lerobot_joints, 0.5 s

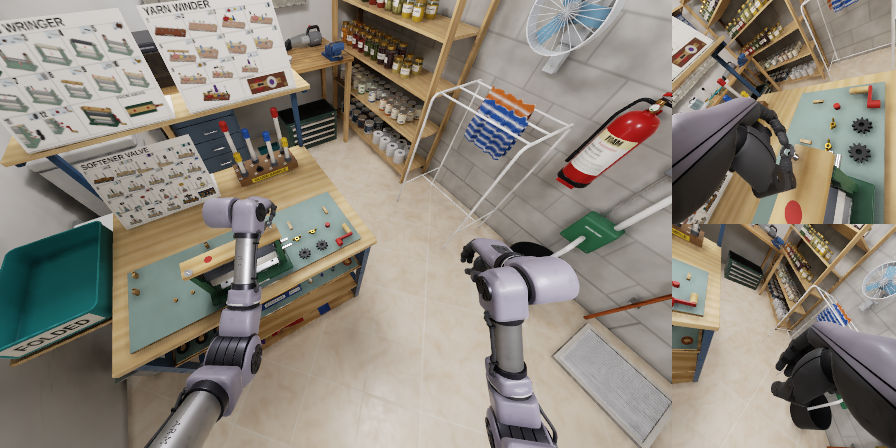R joints 13 21 126 13 -98 17, 489 -356 291, 5 -2 -100, 99 -14 5, 16, tips 15 31 124, 22 63 125, 5 62 125, -11 40 66, -27 38 59. L joints 37 -2 82 6 -80 -14, 667 229 238, 5 1 -100, -97 26 -5, 9, tips 15 -28 109, 22 -59 111, 5 -44 65, -12 -42 57, -28 -39 52. Torso joints 649. Base. Head 0 55. Camera 232 0 852, 57 0 -82, 0 -100 0
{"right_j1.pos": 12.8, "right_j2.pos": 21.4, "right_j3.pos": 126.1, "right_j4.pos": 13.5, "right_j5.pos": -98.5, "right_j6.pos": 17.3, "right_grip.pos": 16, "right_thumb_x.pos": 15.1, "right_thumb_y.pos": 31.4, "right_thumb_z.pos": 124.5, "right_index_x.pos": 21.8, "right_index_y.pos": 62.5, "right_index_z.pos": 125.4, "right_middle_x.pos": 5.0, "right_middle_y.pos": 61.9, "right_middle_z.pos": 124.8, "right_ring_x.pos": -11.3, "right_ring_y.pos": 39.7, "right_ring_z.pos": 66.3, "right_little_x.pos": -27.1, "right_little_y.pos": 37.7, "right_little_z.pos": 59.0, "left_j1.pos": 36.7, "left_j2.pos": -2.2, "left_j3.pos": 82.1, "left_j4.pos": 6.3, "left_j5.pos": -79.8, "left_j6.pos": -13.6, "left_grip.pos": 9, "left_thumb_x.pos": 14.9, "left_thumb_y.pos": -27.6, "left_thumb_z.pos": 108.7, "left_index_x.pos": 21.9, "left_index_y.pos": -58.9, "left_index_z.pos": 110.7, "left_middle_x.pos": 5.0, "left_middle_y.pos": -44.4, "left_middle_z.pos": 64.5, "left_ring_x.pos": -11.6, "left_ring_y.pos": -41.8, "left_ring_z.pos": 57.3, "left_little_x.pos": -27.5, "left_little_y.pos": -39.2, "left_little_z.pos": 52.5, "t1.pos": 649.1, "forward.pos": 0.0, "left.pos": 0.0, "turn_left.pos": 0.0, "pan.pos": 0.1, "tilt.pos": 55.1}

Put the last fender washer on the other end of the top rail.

{"right_j1.pos": 12.8, "right_j2.pos": 21.4, "right_j3.pos": 126.1, "right_j4.pos": 13.4, "right_j5.pos": -98.5, "right_j6.pos": 17.3, "right_grip.pos": 16, "right_thumb_x.pos": 15.0, "right_thumb_y.pos": 31.4, "right_thumb_z.pos": 124.8, "right_index_x.pos": 21.4, "right_index_y.pos": 62.5, "right_index_z.pos": 125.4, "right_middle_x.pos": 5.0, "right_middle_y.pos": 62.4, "right_middle_z.pos": 125.6, "right_ring_x.pos": -11.4, "right_ring_y.pos": 39.6, "right_ring_z.pos": 66.2, "right_little_x.pos": -27.5, "right_little_y.pos": 38.2, "right_little_z.pos": 58.9, "left_j1.pos": 36.1, "left_j2.pos": -2.2, "left_j3.pos": 81.2, "left_j4.pos": 6.4, "left_j5.pos": -78.5, "left_j6.pos": -13.7, "left_grip.pos": 0, "left_thumb_x.pos": 16.0, "left_thumb_y.pos": -32.8, "left_thumb_z.pos": 106.8, "left_index_x.pos": 22.0, "left_index_y.pos": -53.5, "left_index_z.pos": 108.0, "left_middle_x.pos": 5.0, "left_middle_y.pos": -44.5, "left_middle_z.pos": 64.5, "left_ring_x.pos": -11.4, "left_ring_y.pos": -41.0, "left_ring_z.pos": 57.9, "left_little_x.pos": -27.1, "left_little_y.pos": -38.5, "left_little_z.pos": 53.1, "t1.pos": 649.2, "forward.pos": 0.3, "left.pos": 0.0, "turn_left.pos": 0.0, "pan.pos": 0.1, "tilt.pos": 55.1}
